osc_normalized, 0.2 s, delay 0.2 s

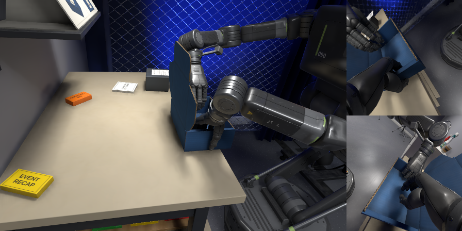R 542 -16 883, -3 3 -100, 2 100 3, 17, tips 16 39 121, 21 66 124, 4 75 125, -12 81 121, -27 83 109. L 536 143 816, 0 17 -99, -4 98 17, 4, tips 15 -42 122, 20 -60 122, 4 -62 122, -12 -63 121, -27 -66 109. Base. Camera 780 648 1234, -19 -84 -50, -98 18 8

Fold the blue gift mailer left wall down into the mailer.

[0.000, 0.000, 0.004, 0.000, 0.000, 0.000, 0.73, 0.001, -0.002, -0.002, 0.000, 0.000, 0.000, 0.000, -0.040, 0.001, 0.000, -0.043, 0.001, 0.001, -0.043, -0.001, 0.012, -0.012, 0.044, -0.015, -0.007, 0.001, 1.00, 0.000, 0.000, 0.000, 0.000, 0.000, 0.000, 0.000, 0.000, 0.000, -0.007, -0.011, 0.002, 0.001, 0.007, 0.000, 0.000, 0.000, 0.000]
